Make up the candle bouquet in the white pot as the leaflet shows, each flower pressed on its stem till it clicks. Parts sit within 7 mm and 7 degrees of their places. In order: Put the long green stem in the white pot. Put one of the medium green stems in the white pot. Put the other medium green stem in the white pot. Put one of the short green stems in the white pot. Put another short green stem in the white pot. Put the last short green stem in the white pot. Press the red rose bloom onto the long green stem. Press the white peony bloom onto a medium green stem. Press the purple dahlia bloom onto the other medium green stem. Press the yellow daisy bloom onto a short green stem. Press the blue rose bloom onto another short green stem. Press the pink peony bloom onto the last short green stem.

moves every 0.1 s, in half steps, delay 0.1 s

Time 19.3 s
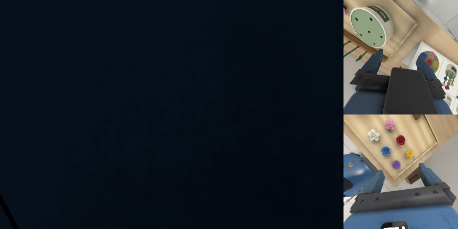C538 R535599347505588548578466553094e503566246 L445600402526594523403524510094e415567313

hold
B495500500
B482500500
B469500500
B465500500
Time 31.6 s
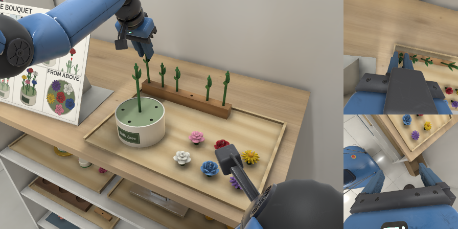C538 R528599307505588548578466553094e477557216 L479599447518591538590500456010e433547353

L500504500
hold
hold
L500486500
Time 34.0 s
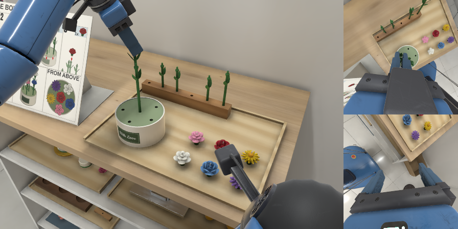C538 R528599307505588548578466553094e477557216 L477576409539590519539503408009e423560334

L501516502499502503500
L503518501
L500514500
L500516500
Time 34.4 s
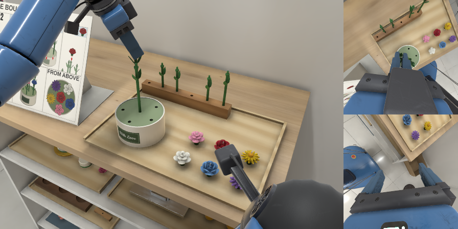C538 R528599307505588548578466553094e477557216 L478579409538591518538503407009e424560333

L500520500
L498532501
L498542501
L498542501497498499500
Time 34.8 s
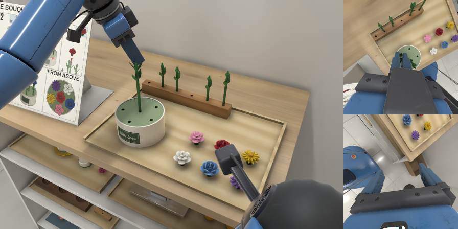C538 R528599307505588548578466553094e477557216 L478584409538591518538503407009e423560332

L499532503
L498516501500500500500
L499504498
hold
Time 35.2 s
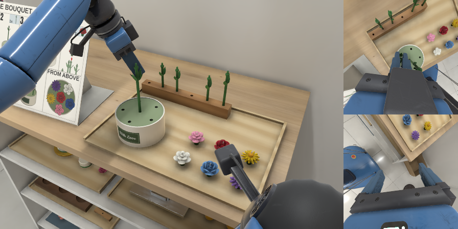C538 R528599307505588548578466553094e477557216 L477592410538591517538502408009e422561330

L500500500
L500500500500500500510
hold
hold
hold
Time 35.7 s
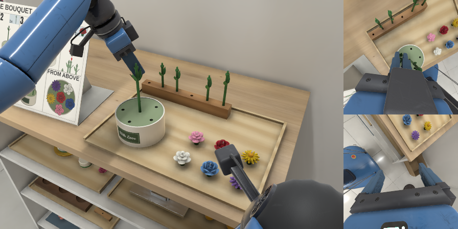C538 R528599307505588548578466553094e477557216 L477592410538591518538502408016e422561330

hold
hold
L495484498
L492468497
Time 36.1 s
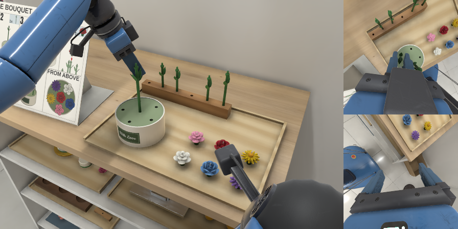C538 R528599307505588548578466553094e477557216 L477591409538591517538502408019e422561330

L503450501500498500500
L522442506500494500500
L554460511500490500500
L582488510499486498503
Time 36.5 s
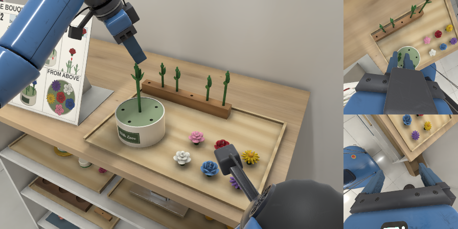C538 R528599307505588548578466553094e477557216 L480581410537591519541502409019e424560333

L594506508499484498500
L593514506499484498505
L593518506501482497500
L590520505501480497508
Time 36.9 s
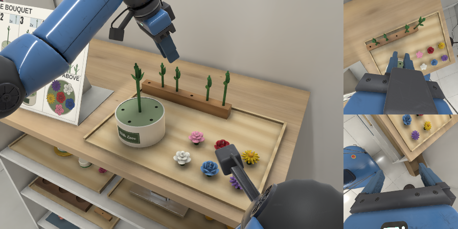C538 R529599307505588548578466553094e477557216 L500582412536591523552501415024e433556337

L590522503501480497500
L590522503501480497500
L585522503499478498500
L578520501500480500500
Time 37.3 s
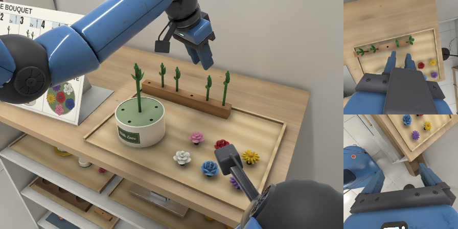C538 R528599307506588548578466553094e477557216 L520587413533590528565500424027e444550340

L561514502502484499500
L539508502501488497503
L518504501
hold
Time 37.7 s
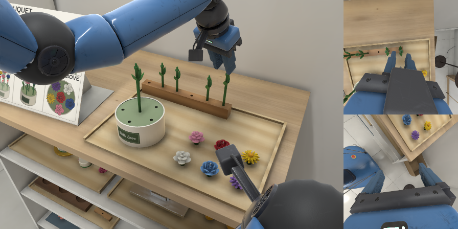C538 R529599307505588548578466553094e477557216 L532590413530590532573500432027e454543342

hold
hold
hold
hold
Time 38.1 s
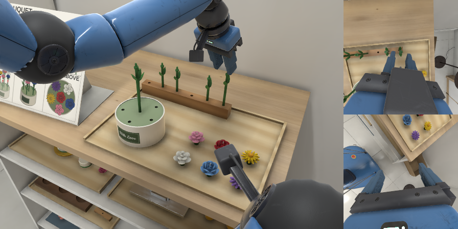C538 R528599307505588548578466553094e476557216 L532590413530590532573500432030e454543342

L503510503
L507520508500500500495
L511526511
L512530513500500500494
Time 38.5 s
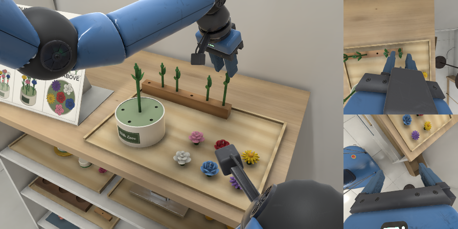C538 R528599307505588548578466553094e477557216 L534593414530590532573500432030e455542343

L511528511
L507522508500500500475
L504512505
L501504502
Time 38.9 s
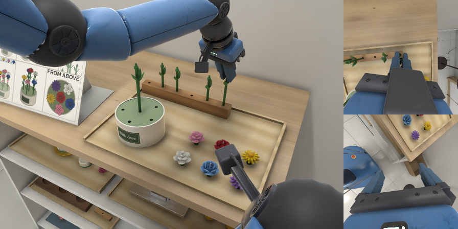C538 R528599307505588548578466553094e477557216 L536599417530590532573500432010e458538345

hold
hold
L500504500
hold
L500502500
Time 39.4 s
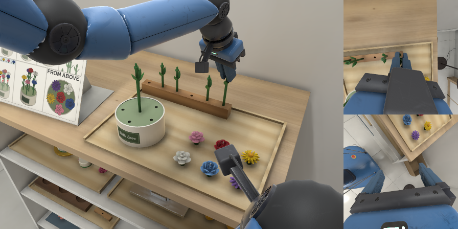C538 R528599307505588548578466553094e477557216 L536599417530590532573500432009e458537346

L499488498
L497470499
L500450500
L497440499500496500500
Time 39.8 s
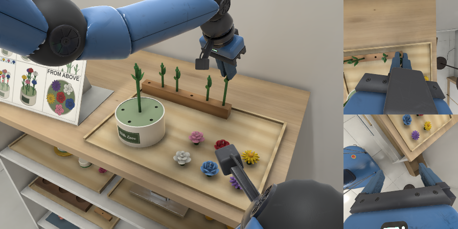C538 R528599307505588548578466553094e477557216 L536596417530590532573500432009e458538345

L490440497500488500500
L479448496500478500500
L468462491500472500500
L457480489500468500500
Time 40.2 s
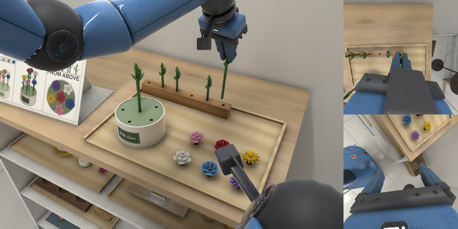C538 R528599307505588548578466553094e477557216 L533583416527590535579500439009e457539344

L441488487500466500500
L426490482500466500500
L416492478498468501500
L409492476498468501500
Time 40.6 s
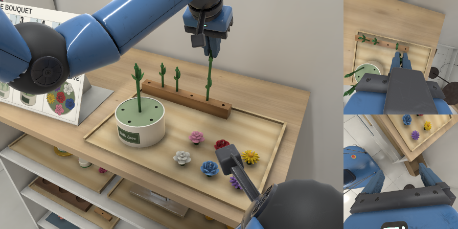C538 R529599307505588548578466553094e477557216 L521579413518590540592499460009e451547339

L406492475500466500500
L411494475500466500500
L418494477498468501500
L430494481498472501500
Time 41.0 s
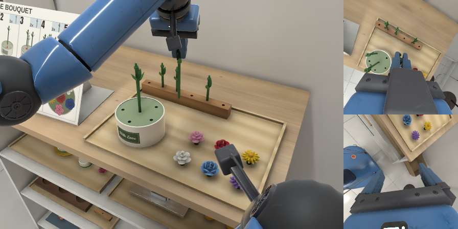C538 R528599307505588548578466553094e476557216 L501577407509590543599498484009e441555332

L449496486500478500500
L466498490500484500500
L483498494
hold
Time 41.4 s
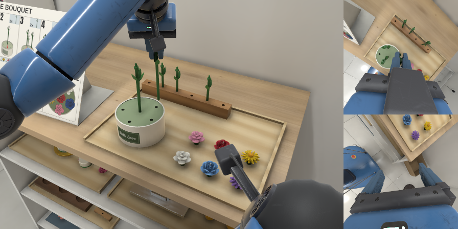C538 R528599307505588548578466553094e477557216 L489576404501590544600498502009e436558328

hold
hold
hold
L500510500498500501500
L500518500
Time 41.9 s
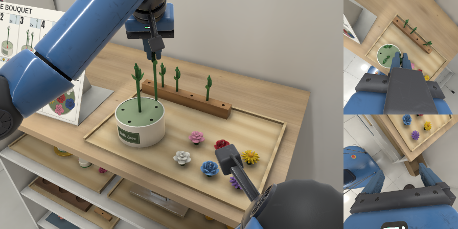C538 R528599307505588548578466553094e477557216 L488577404501590543600498502009e436558328

L500518500497500499500
L500516500
L500516500
L499520498
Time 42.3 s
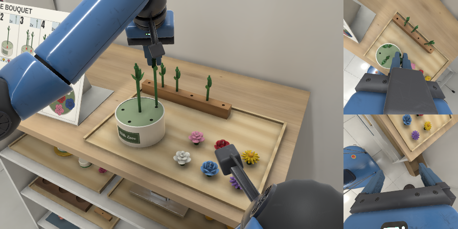C538 R528599307505588548578466553094e477557216 L488581404501591542600498502009e435559328

L501532497501500502500
L502542499
L503540501499500503500
L503532501
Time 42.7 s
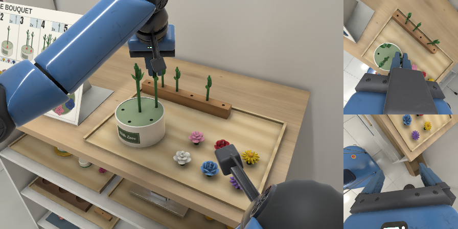C538 R528599307505588548578466553094e477557216 L488588404500591542600499503009e434559326

L500518500
hold
hold
hold
hold
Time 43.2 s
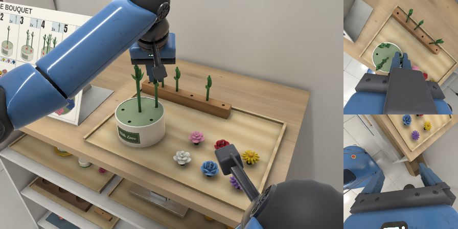C538 R528599307505588548578466553094e477557216 L488592404499591542600500503009e433560326

L500500500500500500510
hold
hold
hold
hold
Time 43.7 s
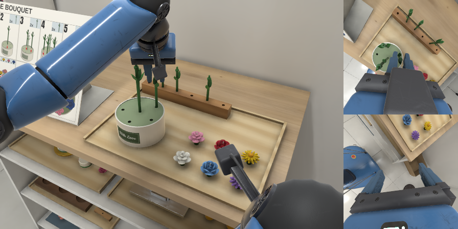C538 R528599307505588548578466553094e477557216 L488592404499591542600500503019e433560326

hold
hold
hold
hold
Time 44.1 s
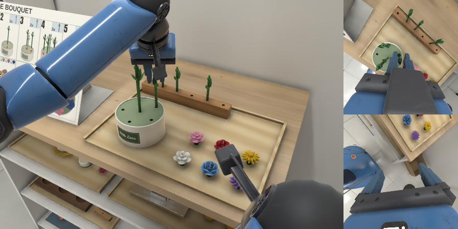C538 R528599307505588548578466553094e477557216 L488592404499591542600500503019e433560326

L501484493
L503468490500500500503
L507452501500506500500
L514450518500512500505
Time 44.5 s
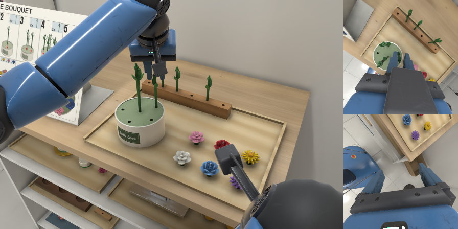C538 R528599307505588548578466553094e477557216 L489588403499591542600499503019e434560326

L520478546500512500500
L524516572498510501500
L527540579498510501500
L529548577500512500504
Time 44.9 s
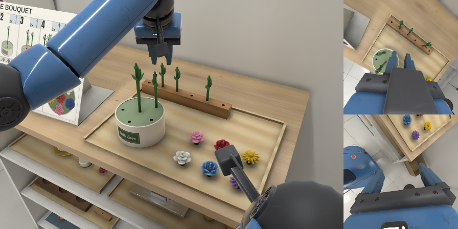C538 R528599307505588548578466553094e477557216 L493584412503591541600500494024e439555333

L527548567502512499500
L524544559502510499500
L518534545500510500500
L512522530
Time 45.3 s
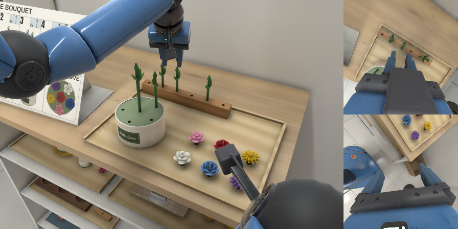C538 R528599307505588548578466553094e477557216 L499595428506591541599500486028e444548343

L508512514502504499500
hold
hold
hold
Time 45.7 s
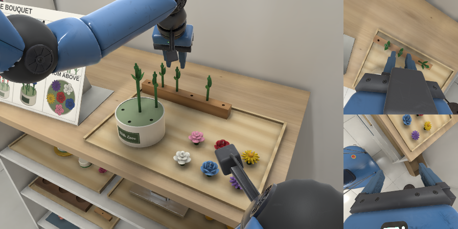C538 R528599307505588548578466553094e477557216 L501598432507591541598500482028e445546346

L500510504
L501520508500500500497
L503528512
L503530514
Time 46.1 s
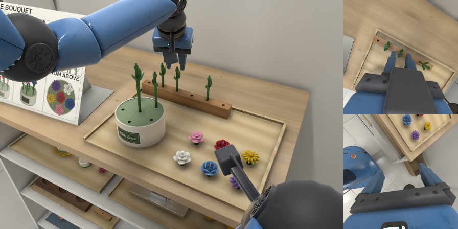C538 R528599307505588548578466553094e477557216 L501600433507591541598500482028e446545347

L503526512
L501522508499500498475
L502512506
L501504504
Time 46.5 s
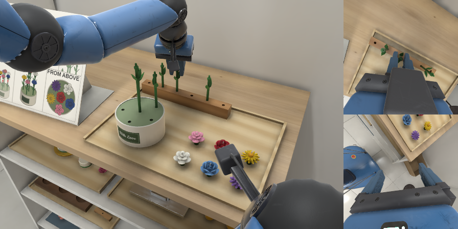C538 R528599307505588548578466553094e477557216 L501606435507591540598500482011e447542350

hold
hold
hold
L500486500
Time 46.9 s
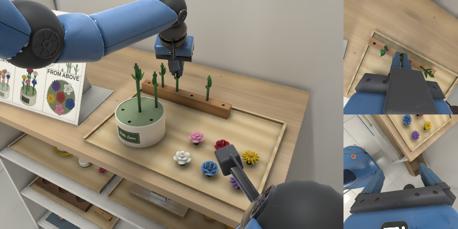C538 R528599307505588548578466553094e477557216 L502606436508591541598500482009e447542350

L500468500
L499448498
L500436494
L500434474500502500500
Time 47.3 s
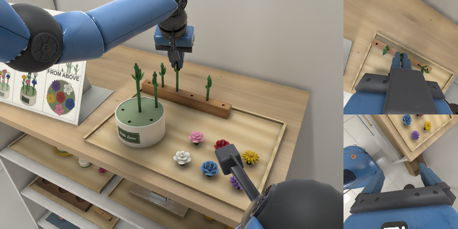C538 R528599307505588548578466553094e477557216 L502598435508591540598499482009e447543349

L502438450501506502500
L501452426501508502500
L499462410500510500500
L492470404498512501500
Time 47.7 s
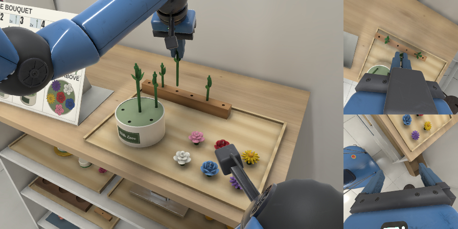C538 R528599307505588548578466553094e477557216 L502585423510591541597500478009e444548343

L484474405498512501500
L471482406500512500500
L460488410500512500500
L445498421498512501500
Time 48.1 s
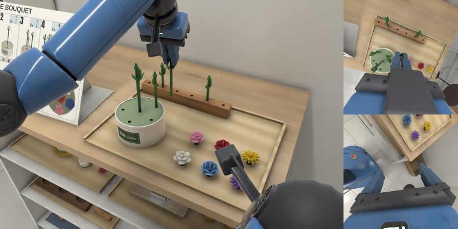C538 R528599307505588548578466553094e477557216 L497580402514591540595499468009e437557330

L428506434498514501500
L419514455500514500500
L421518474500514500500
L436518485498510501500
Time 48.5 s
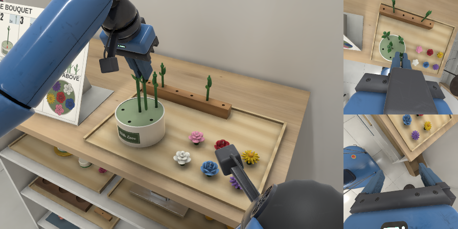C538 R528599307505588548578466553094e477557216 L481581389518591538591499459009e423564317

L457512494500506500500
L478506500
hold
hold
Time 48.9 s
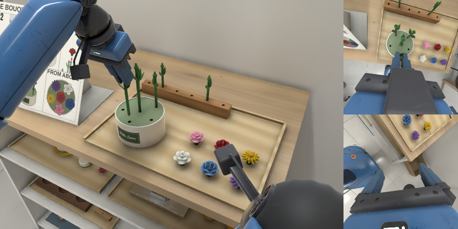C538 R528599307505588548578466553094e476557216 L473584388520591537589499455009e416566311

hold
L499510498498500501500
L497518499
L497518499
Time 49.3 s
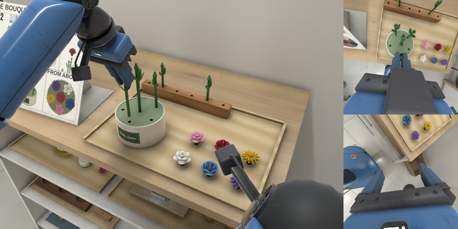C538 R528599307505588548578466553094e477557216 L473585388520591536589499455009e416566311

L500516500
L500516500
L500520500
L500532500
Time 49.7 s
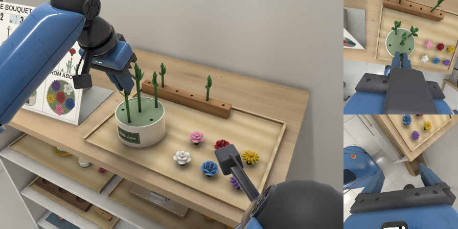C538 R528599307505588548578466553094e477557216 L473589388519591536589499455009e415566310

L499542498502502499500
L499540498
L499532498502500499500
L499518498
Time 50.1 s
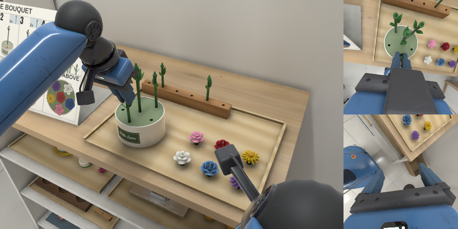C538 R528599307505588548578466553094e477557216 L473598388520591537589499454009e412567307

hold
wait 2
L500500500500500500510
hold
hold
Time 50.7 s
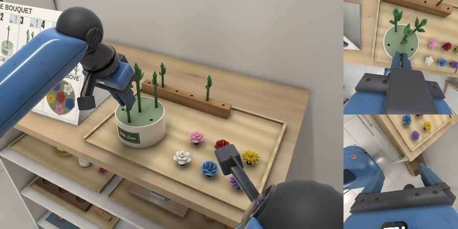C538 R528599307505588548578466553094e477557216 L473599388520591537589499454009e412567306

hold
hold
hold
hold
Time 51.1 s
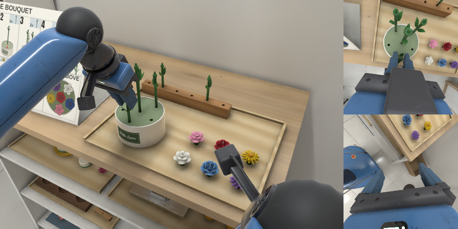C538 R528599307505588548578466553094e477557216 L473599388520591537589499454019e412567306

hold
hold
L495482493
L490464491500502500503
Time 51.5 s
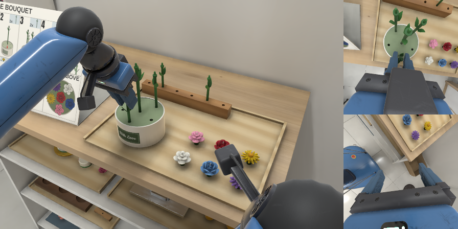C538 R528599307505588548578466553094e477557216 L473599388520591537589499454019e412567306

L477454507500508500500
L462450530500516500505
L462460561500522500500
L471480585501524502500
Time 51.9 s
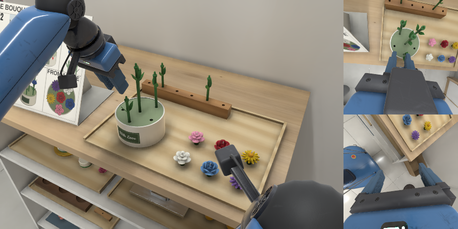C538 R528599307505588548578466553094e477557216 L467589391524590536585499447024e412567308

L487500596499522503500
L504510597499520503503
L524516592501516502500
L542520584502514499500
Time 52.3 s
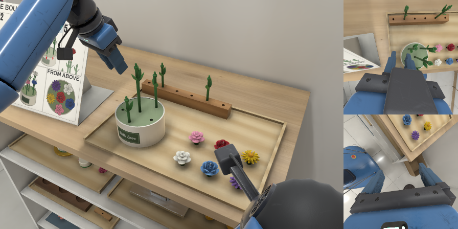C538 R528599307505588548578466553094e476557216 L465589412528591531575500433027e418564323

L557522578502514499500
L564524574500512500503
L567524566500510500500
L565522556503510501500
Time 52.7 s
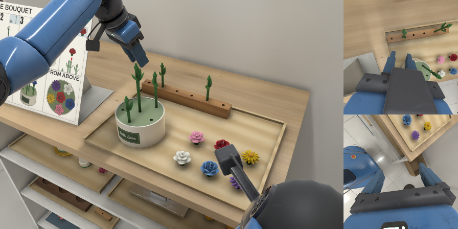C538 R528599307505588548578466553094e477557216 L478594430531591527567499426030e425556340

L553516541503508501500
L536510526
L520504512
L507500501
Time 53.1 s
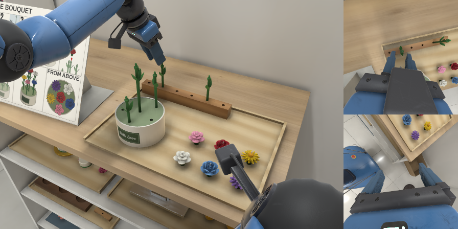C538 R529599307505588548578466553094e477557216 L487598438532591527564500423030e433548351

hold
hold
L505510502
L509522507499502498496
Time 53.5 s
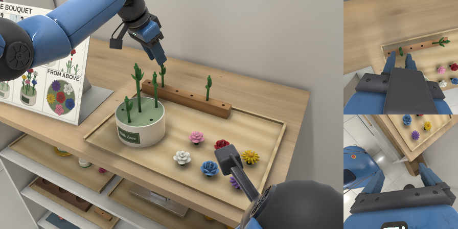C538 R528599307505588548578466553094e477557216 L488598438532591527564501423030e433548351

L512528508
L512530508500500500494
L512526508
L509522507500500500476
